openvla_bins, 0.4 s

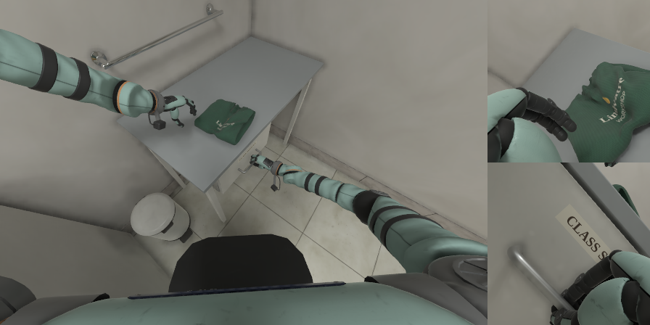R 41 1 777, -52 6 85, -61 -72 -33, 0, tips 12 35 104, 17 42 104, 3 40 102. L -194 -153 560, 9 38 92, -57 78 -26, 45, tips 12 -10 104, 18 -68 105, 3 -68 105. Base. Head -3 52. Camera 731, 1 -50 -86

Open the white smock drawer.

135 131 125 128 128 128 0 128 128 128 128 128 128 128 128 128 128 128 128 128 128 128 145 128 128 128 128 128 128 128 128 128 128 128 128 128 128
